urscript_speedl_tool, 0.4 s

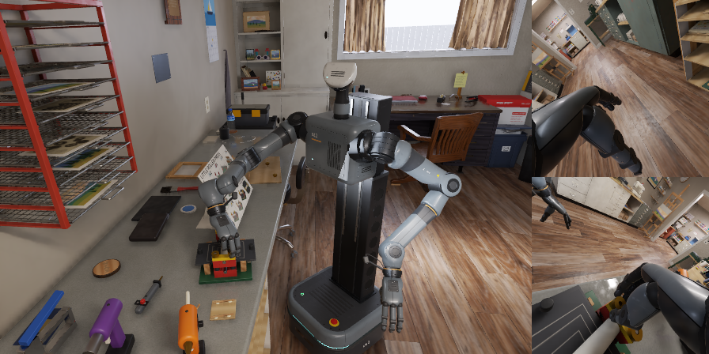R -145 700 950, 0 100 0, 49 -1 -87, 21, tips 17 27 124, 25 65 125, 6 64 125, -14 43 57. L 388 934 869, 0 100 0, 18 0 98, 96, tips 17 13 122, 29 -106 123, 6 -107 125, -18 -107 121. Base. Camera 1568, -2 41 91, 100 4 0

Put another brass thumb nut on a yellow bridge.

speedl(in_tool([0.000, 0.000, 0.000, 0.00, 0.00, 0.00]), a=5) # right
rq_move(168) # right
set_thumb([0.000, -0.011, 0.000]) # right
set_index([0.002, 0.013, 0.000]) # right
set_middle([0.000, 0.023, -0.001]) # right
set_ring([0.000, -0.003, 0.013]) # right
speedl(in_tool([0.000, 0.000, 0.000, 0.00, 0.00, 0.00]), a=5) # left
rq_move(0) # left
set_thumb([0.000, 0.000, 0.000]) # left
set_index([0.000, 0.000, 0.000]) # left
set_middle([0.000, 0.000, 0.000]) # left
set_ring([0.000, 0.000, 0.000]) # left
set_base([0.000, 0.000, 0.000])
